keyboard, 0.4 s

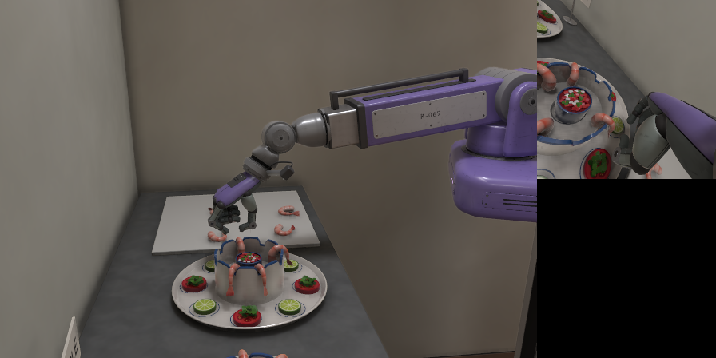R -81 449 989, 0 100 0, -93 0 -36, 7, tips 18 29 104, 18 66 105, 7 37 86, -9 32 78, -19 32 70. Base. Camera 532, 0 31 95, 100 1 0

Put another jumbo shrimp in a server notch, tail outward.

> a13 w76 e5 z3
